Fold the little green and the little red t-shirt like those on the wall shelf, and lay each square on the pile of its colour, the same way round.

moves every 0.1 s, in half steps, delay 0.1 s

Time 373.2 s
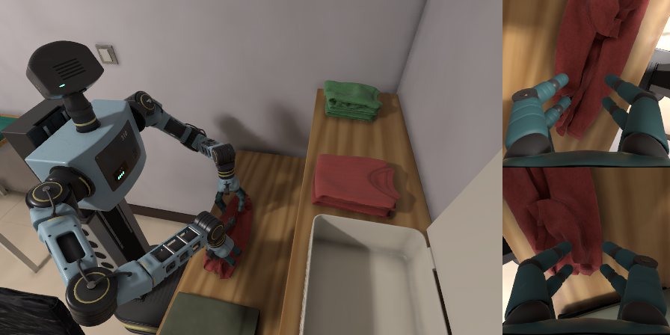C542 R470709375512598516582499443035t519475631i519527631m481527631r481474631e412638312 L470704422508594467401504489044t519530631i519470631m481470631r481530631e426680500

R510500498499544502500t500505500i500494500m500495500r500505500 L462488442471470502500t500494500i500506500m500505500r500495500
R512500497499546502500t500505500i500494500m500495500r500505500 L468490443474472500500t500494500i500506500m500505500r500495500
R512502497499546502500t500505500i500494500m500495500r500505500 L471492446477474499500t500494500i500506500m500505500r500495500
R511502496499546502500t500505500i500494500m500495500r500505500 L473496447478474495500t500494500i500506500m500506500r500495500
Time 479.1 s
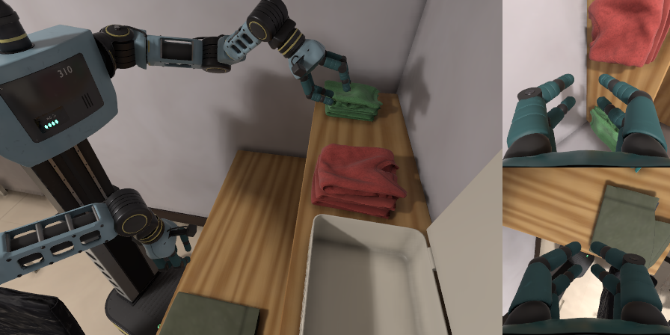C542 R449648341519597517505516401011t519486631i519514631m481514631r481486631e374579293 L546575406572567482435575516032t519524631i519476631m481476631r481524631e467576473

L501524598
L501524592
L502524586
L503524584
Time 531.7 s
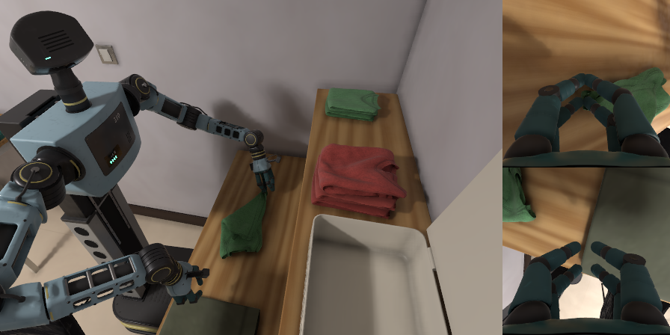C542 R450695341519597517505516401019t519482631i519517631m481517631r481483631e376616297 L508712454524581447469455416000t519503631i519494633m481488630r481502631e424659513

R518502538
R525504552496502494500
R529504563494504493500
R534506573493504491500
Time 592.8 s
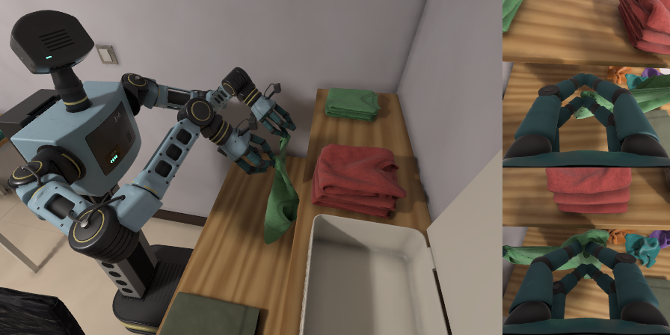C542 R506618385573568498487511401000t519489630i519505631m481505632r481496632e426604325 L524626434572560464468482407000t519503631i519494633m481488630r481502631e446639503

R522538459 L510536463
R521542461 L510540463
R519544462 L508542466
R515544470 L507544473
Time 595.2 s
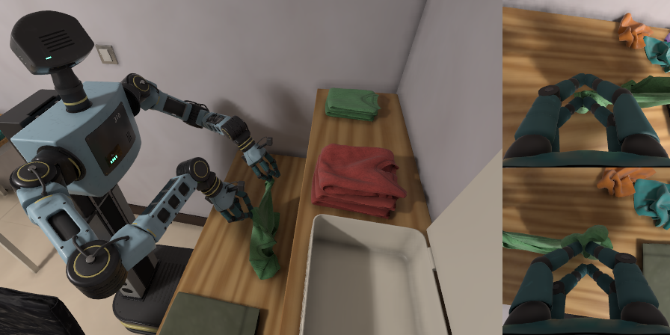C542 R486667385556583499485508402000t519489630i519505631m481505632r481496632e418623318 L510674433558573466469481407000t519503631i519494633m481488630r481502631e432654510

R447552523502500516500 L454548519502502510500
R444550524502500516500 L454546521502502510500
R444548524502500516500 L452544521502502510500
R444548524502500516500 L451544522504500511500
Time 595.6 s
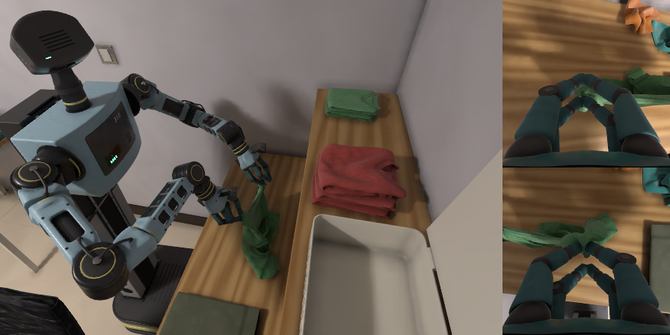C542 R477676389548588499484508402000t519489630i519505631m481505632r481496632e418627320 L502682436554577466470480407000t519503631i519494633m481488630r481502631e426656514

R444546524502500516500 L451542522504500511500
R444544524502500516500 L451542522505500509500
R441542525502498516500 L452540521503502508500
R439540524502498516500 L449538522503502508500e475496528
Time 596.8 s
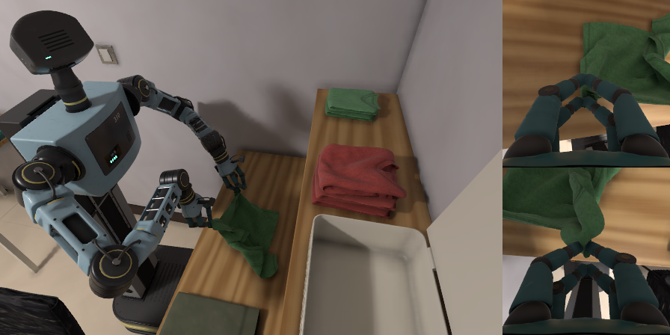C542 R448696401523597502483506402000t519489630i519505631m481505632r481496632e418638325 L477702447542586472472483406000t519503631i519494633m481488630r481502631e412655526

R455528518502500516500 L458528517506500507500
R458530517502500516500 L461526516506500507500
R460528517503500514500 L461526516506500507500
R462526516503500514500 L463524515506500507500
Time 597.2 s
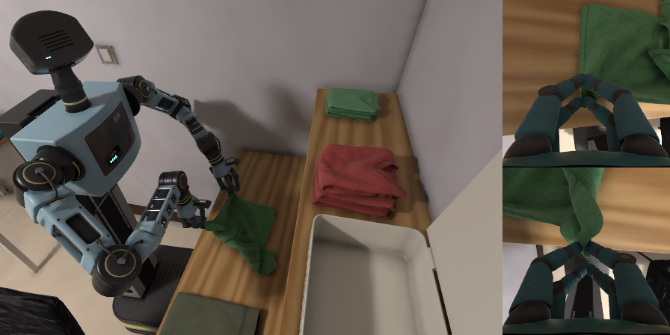C542 R440701404514599503483505402000t519489630i519505631m481505632r481496632e417641328 L471707450539588474473485405000t519503631i519494633m481488630r481502631e409654529

R466522514502500512500 L466522514506500507500
R474518510502500510500 L474518510
R480512506501500507500 L480512506503500503500
R488506503
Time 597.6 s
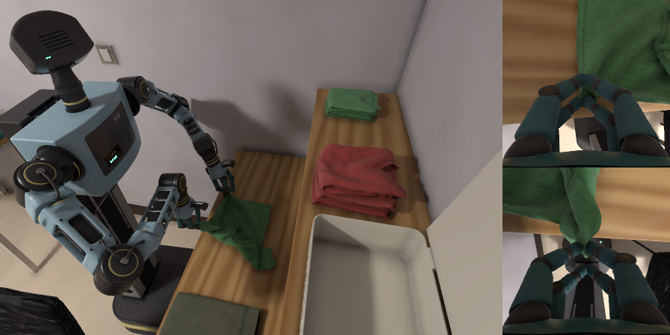C542 R436705406508600504482505402000t519489630i519505631m481505632r481496632e417643329 L466710452536590477473486405000t519503631i519494633m481488630r481502631e407654530

L493502501
hold
R498500499
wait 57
R502492496 L501492498
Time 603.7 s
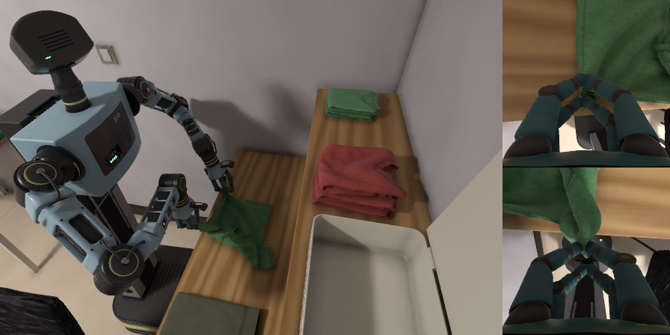C542 R435705406507600504482505402000t519489630i519505631m481505632r481496632e417644329 L465710452536590477473486405000t519503631i519494633m481488630r481502631e406654530

R507482494500500496500 L504482495499500497500
R516466489500500491500 L509468493498500495500e512492503
R523450486498500488500 L514456489497500492500
R531436483498500484500 L517442486495500491500
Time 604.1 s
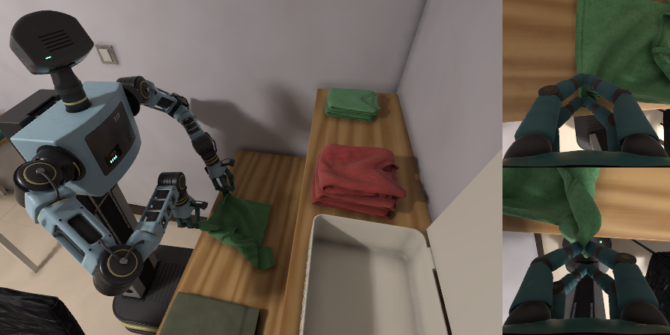C542 R437701405511599504482505402000t519489630i519505631m481505632r481496632e417641328 L467706451538589476473486405000t519503631i519494633m481488630r481502631e408653530

R537428479497500481500 L521434483494500489500
R542422474497500481500 L523428482494500489500
R544420473497500481500 L525426478494500489500
R542424473497500481500 L525430478496500489500
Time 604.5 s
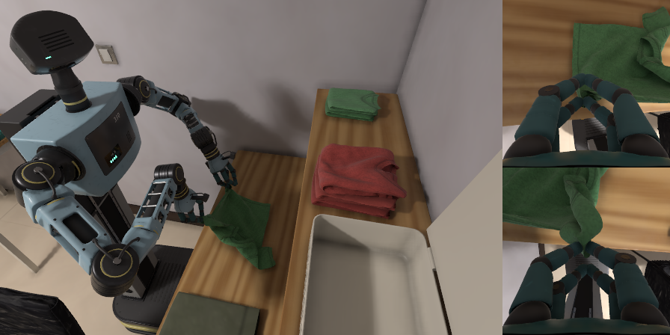C542 R445688401521598502483506402000t519489630i519505631m481505632r481496632e419635325 L471695448543586473472485405000t519503631i519494633m481488630r481502631e410652530

R541430472497500481500 L524432475496500489500
R538436468499500482500 L524438475495500491500
R537438466498500484500 L522442470495500491500e532504477
R537442459498500484500 L523444462495500491500
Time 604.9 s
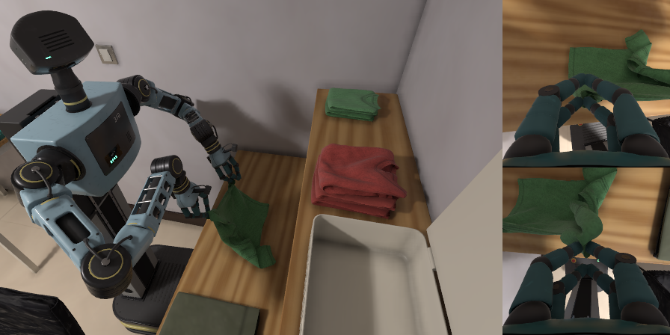C542 R452677396531595502484507402000t519489630i519505631m481505632r481496632e418629321 L475684444548583471471483406000t519503631i519494633m481488630r481502631e415653526

R538440453498500484500 L524444454495500491500
R539442445498500484500 L525444448495500491500
R539440441500500485500 L525442443495500491500
R538442438500502485500 L524444440495500491500
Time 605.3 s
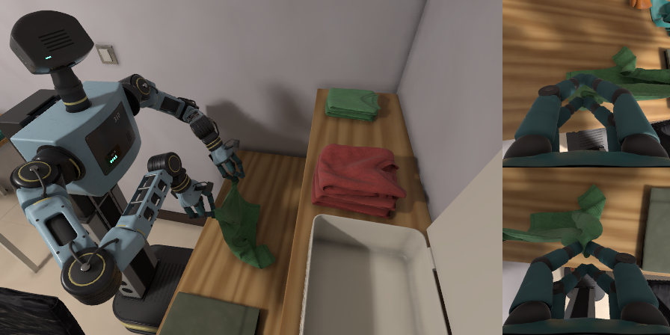C542 R459667387539592501484508402000t519489630i519505631m481505632r481496632e414624314 L480675436552580469471482406000t519503631i519494633m481488630r481502631e422656519

R536444437498502484500 L522446440495500491500
R533448440498500484500 L518450443495500491500
R531454444499500487500 L517452446497500492500
R526460450499500487500 L514460452496500494500
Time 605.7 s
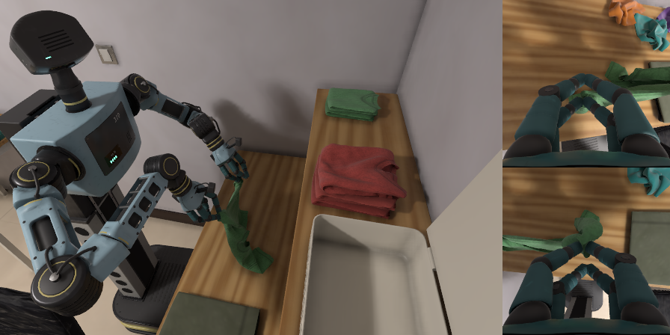C542 R465658377547588501485509402000t519489630i519505631m481505632r481496632e407619308 L484666426555577467470482406000t519503631i519494633m481488630r481502631e429657508

R523466458 L514466458498500495500
R515474470500500491500 L511474470497500497500
R510482478 L507482479497500497500
R505488489 L502490490e510494491
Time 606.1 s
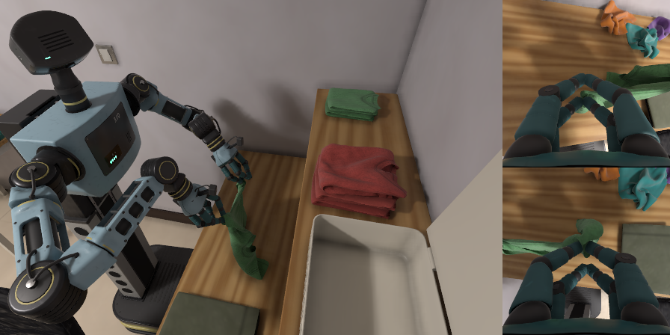C542 R469653371551586501485510402000t518489630i519505631m481505632r481496632e403617305 L486661419557575466469481407000t519503631i519494633m481488630r481502631e433657502

Re497490497
hold
L497498501
hold
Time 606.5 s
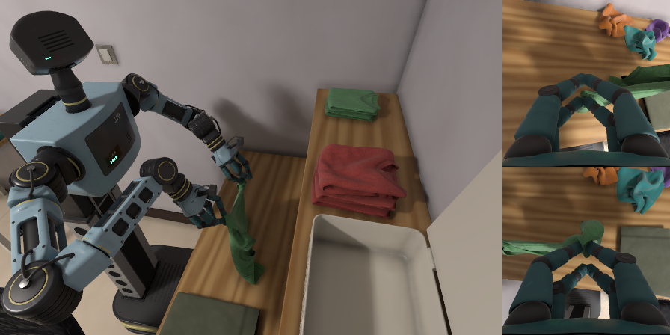C542 R469652370552586501485510402000t518489630i519505631m481505632r481496632e402616305 L487661419557575466469481407000t519503631i519494633m481488630r481502631e434656502

hold
hold
hold
hold
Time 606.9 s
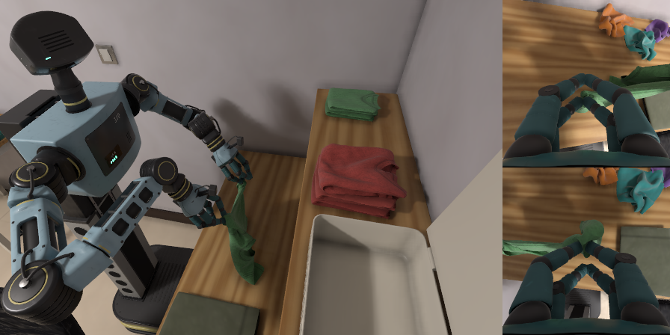C542 R469652370552586501485510402000t518489630i519505631m481505632r481496632e402616305 L487661419557575466469481407000t519503631i519494633m481488630r481502631e434656502

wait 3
R499496502501502498500 L501496503
R503494503503504499500 L503490503501500498500
R508488506505508498500 L509482504499500497500
R516482509508512497500 L515474506500500496500
R522474510513516495500 L523464508498500495500
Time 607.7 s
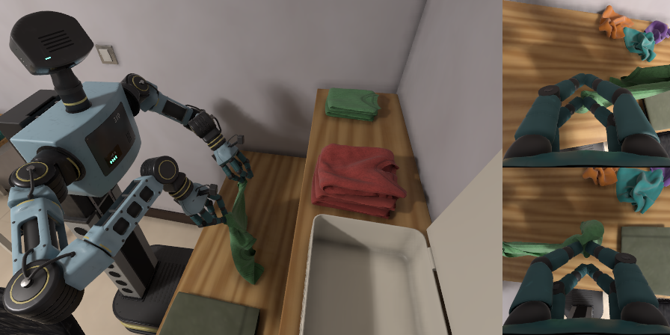C542 R471651371552585501481513403000t518489630i519505631m481505632r481496632e403616305 L488658419558574466469481407000t519503631i519494633m481488630r481502631e435655501

R526468511516522494500 L526456509499500493500
R531462514518526493500 L532448512497498492500
R535458515520528494500 L534444512497498492500
R539454517523530492500 L537438514498498490500e522472499
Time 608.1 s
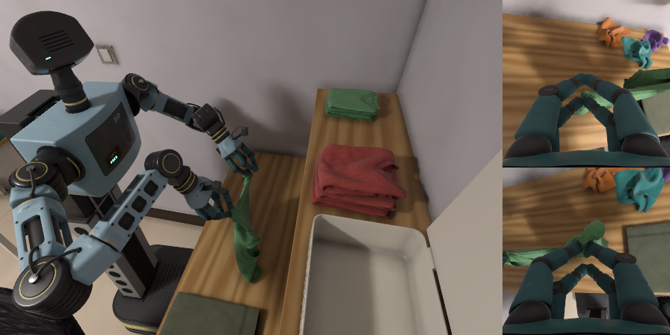C542 R476645373555583502469523408000t518489630i519505631m481505632r481496632e407615308 L494651421561571465469481407000t519503631i519494633m481488630r481502631e438653500

R542452518526532491500 L542434514498500490500e525468498
R544450519526536491500 L544430515498500488500e527466499
R547448518526536490500 L546428515496498489500
R547446518526538490500 L546428515496498489500
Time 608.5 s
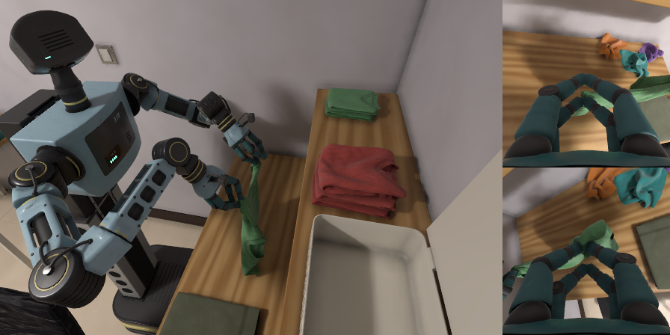C542 R484637376559581503453537420000t518489630i519505631m481505632r481496632e413614312 L501639423565567465468482407000t519503631i519494633m481488630r481502631e442647500

R547446518528538490500 L546426515497498488500
R547446518528536490500 L544428515497500488500
R545446517526536490500 L543430516497500488500
R543448516524534491500 L541434516496500489500
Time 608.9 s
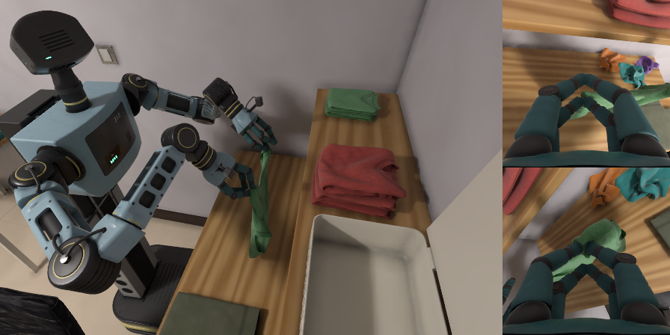C542 R493628378563577502440551439000t518489630i519505631m481505632r481496632e419612317 L509627425569562464467482407000t519503631i519494633m481488630r481502631e446642498

R541452516523532492500 L539436515498498490500
R537456514521528492500 L535442511498498490500
R534460512518526493500 L531446509498498490500
R526466509516522494500 L526454509
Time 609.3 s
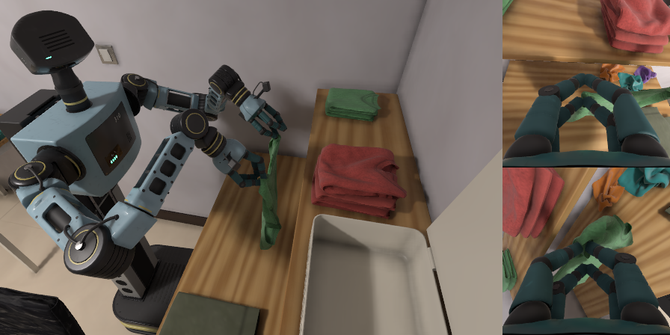C542 R500621381566575500432560458000t517489630i519505631m481505632r481496632e424610323 L516617427573558463467482407000t519503631i519494633m481488630r481502631e449637497

R523470508513518495500 L520462509498500495500e511476500
R515478505509514495500 L515472506498500495500
R509484504506510496500 L509480504
R504492502
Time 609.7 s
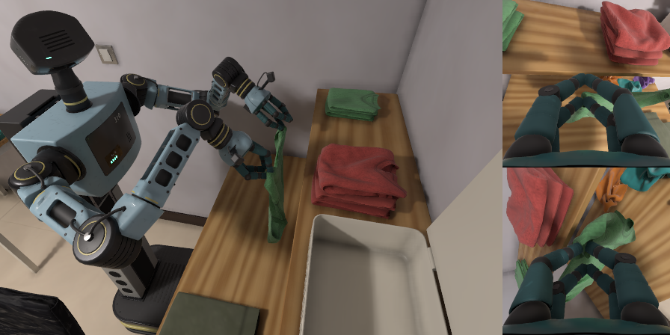C542 R503617382568573499430564468000t517489630i519505631m481505632r481496632e426609326 L520612429574556463467482407000t519503631i519494633m481488630r481502631e451634497

hold
R498498499501500498500
R497498501
hold
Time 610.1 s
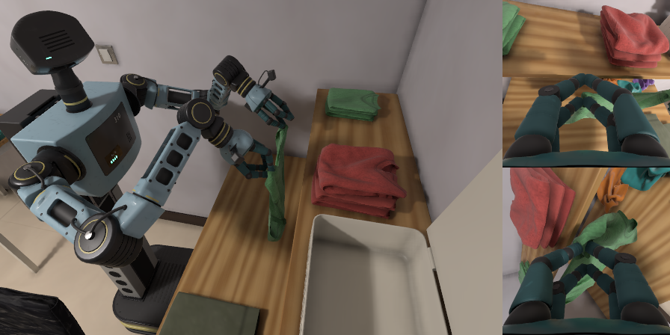C542 R504616382569573499431565469000t517489630i519505631m481505632r481496632e426609326 L520611429574556463467482407000t519503631i519494633m481488630r481502631e451634497

hold
hold
hold
hold
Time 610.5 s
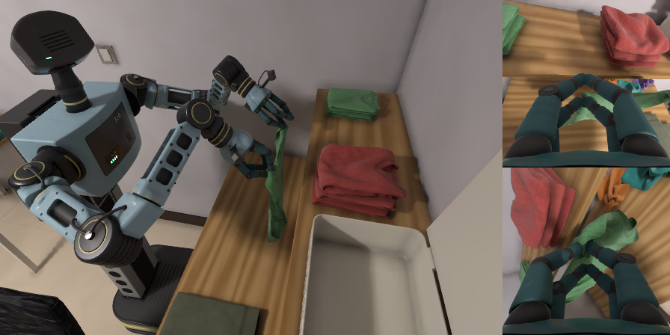C542 R504616382569573499431565469000t517489630i519505631m481505632r481496632e426609326 L520612429574556463467482407000t519503631i519494633m481488630r481502631e451634497

L497498501
hold
hold
hold
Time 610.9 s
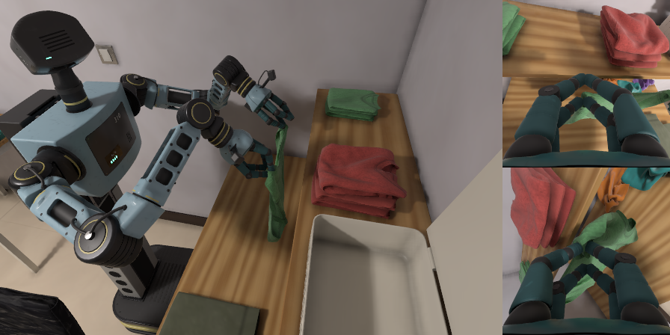C542 R504616382569573499431565469000t517489630i519505631m481505632r481496632e426609326 L520611429574556463467482407000t519503631i519494633m481488630r481502631e451634497

hold
hold
hold
hold
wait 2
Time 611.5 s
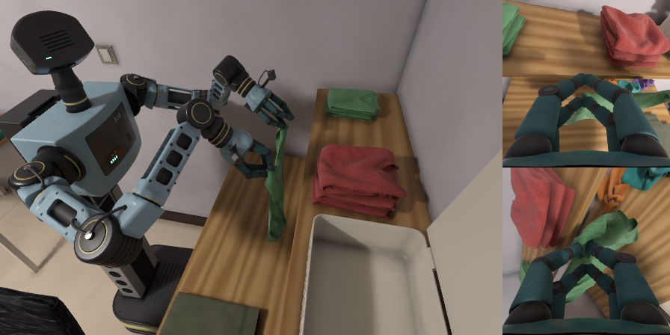C542 R504616382569573499431565469000t517489630i519505631m481505632r481496632e426609326 L520611429574556463467482407000t519503631i519494633m481488630r481502631e451634497

hold
hold
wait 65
R505504498 L503506497
R513508495 L511514494
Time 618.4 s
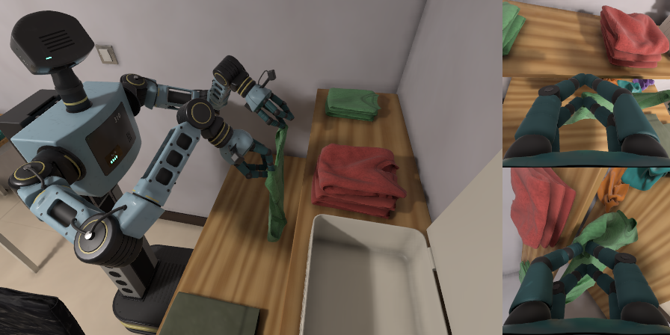C542 R504616382569573499431565469000t517489630i519505631m481505632r481496632e426609326 L520612429574555463467482407000t519503631i519494633m481488630r481502631e451634497

R524518491 L522526490
R532526488 L529534489502500501500
R532534488 L527542488501500503500
R524536489 L523548488
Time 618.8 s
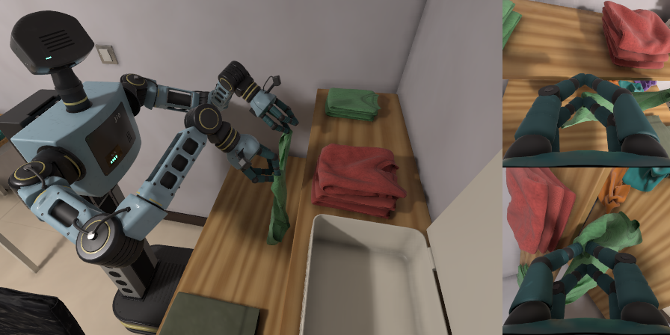C542 R509621380568573499431565469000t517489630i519505631m481505632r481496632e427610326 L525617427574556463467482407000t519503631i519494633m481488630r481502631e450635495

R512540492500500500500 L510552491
R500544496502500501500 L500556496501500503500
R489550500501500503500 L492562499
R484554502502500505500 L488566502501500503500
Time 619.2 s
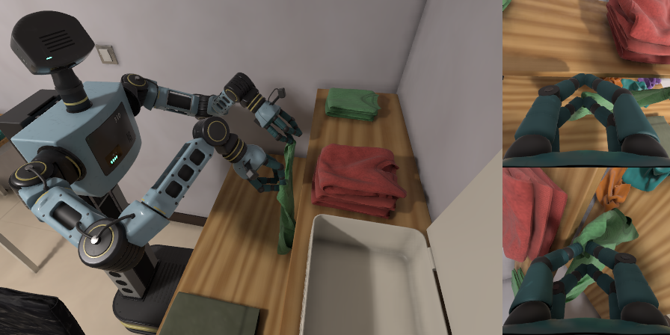C542 R511628379568573499430564469000t517489630i519505631m481505632r481496632e426614325 L526627425573558463467482407000t519503631i519494633m481488630r481502631e448640495

R480560502501500507500 L488570503501500503500e479530517
R477562503501500507500 L486572503500500504500e479528519
R473564506503500508500 L481574503502500505500
R468566508503500508500 L478574506502500505500
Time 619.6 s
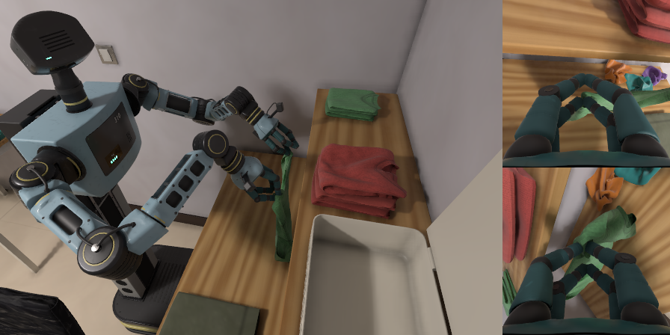C542 R507639380565576500428562470000t517489630i519505631m481505632r481496632e424618324 L524639426572559464468482407000t519503631i519494633m481488630r481502631e444645498

R461568509502498510500 L473576508504500506500
R456570511502498510500 L468576508504500506500
R449572513502498512500 L461580509505500509500
R443574515502500512500 L457580510505500509500
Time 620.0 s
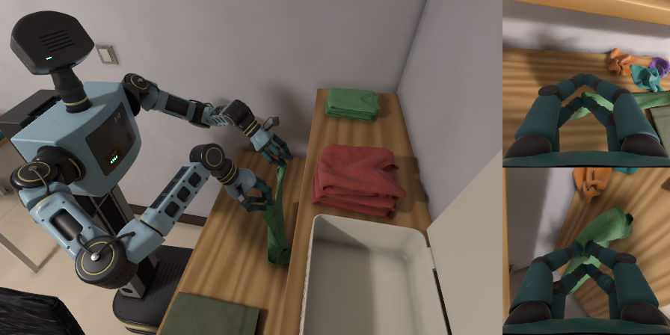C542 R501651381561579502425558470000t517489630i519505631m481505632r481496632e421623322 L519652427570563465468483407000t519503631i519494633m481488630r481502631e439651502

R437576520503500512500 L451584513506500511500e465526526
R436576522503500512500 L450582515506502511500e464522528
R452554516502498510500 L459560513e473514521
L477532508502500505500
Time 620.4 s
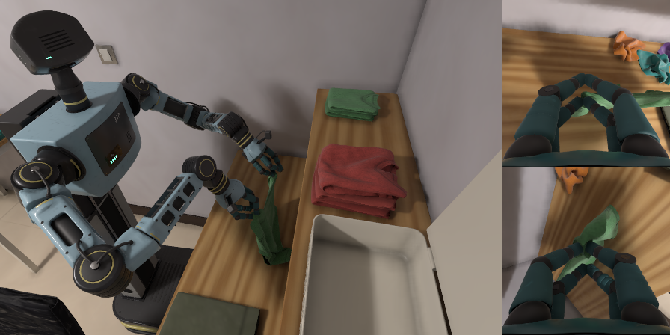C542 R491663385556583503421554470000t517489630i519505631m481505632r481496632e418628320 L512665429566567466469484406000t519503631i519494633m481488630r481502631e433655506

hold
hold
hold
R497500501
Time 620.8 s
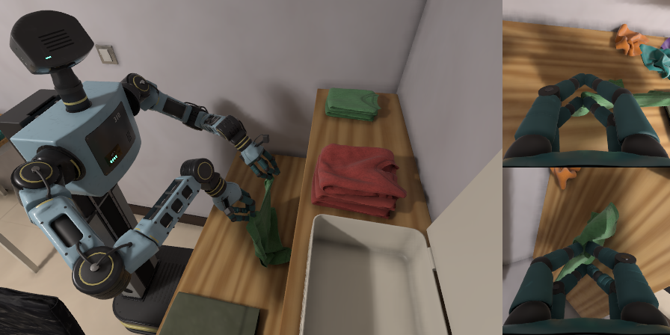C542 R490664385555584503421553470000t517489630i519505631m481505632r481496632e417629320 L511667429565568467469484406000t519503631i519494633m481488630r481502631e433655506

L497498501
hold
hold
hold
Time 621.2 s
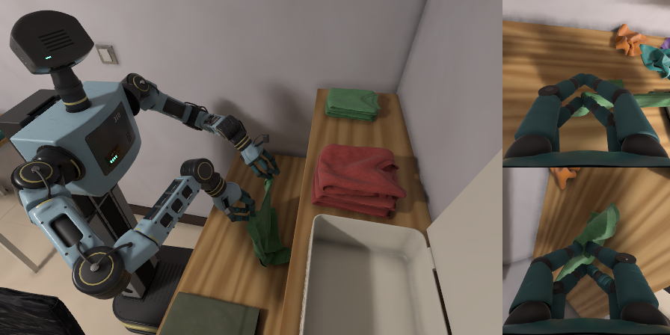C542 R490664385555584503421553470000t517489630i519505631m481505632r481496632e417629320 L511667429565568467469484406000t519503631i519494633m481488630r481502631e433655506

hold
hold
hold
hold
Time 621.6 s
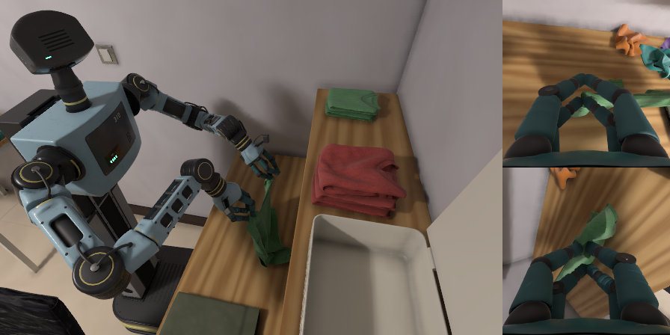C542 R490664385555584503421553470000t517489630i519505631m481505632r481496632e417629320 L511667430565568467469484406000t519503631i519494633m481488630r481502631e433655506

hold
hold
hold
hold
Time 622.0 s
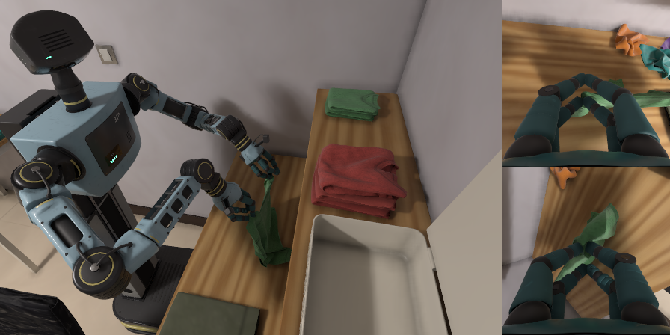C542 R490664385555584503421553470000t517489630i519505631m481505632r481496632e417629320 L511667430565568467469484406000t519503631i519494633m481488630r481502631e433655506

hold
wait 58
R469526511502500505500 L474530510502500505500
R442556523503500512500 L450562520504500511500
R418576532504500517500 L428584530505502513500
